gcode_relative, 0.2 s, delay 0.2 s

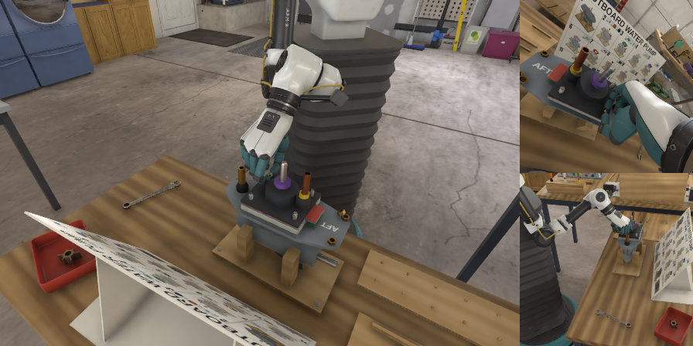R 443 -338 192, 0 0 -100, 65 -76 0, 2, tips 18 34 105, 20 59 108, 7 43 72, -10 40 64, -21 39 58. Base. Camera 891 -458 562, -77 18 -61, 21 98 1

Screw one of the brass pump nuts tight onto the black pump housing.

G91 G1 X1.0 Y0.4 Z-0.4 A0.0 B-0.1 C-5.9 S0.0
M100 (thumb) -1.5 -13.5 7.0
M100 (index) -1.1 14.9 9.0
M100 (middle) 0.0 0.0 3.2
M100 (ring) 0.1 -0.3 3.3
M100 (little) -0.4 0.1 1.4
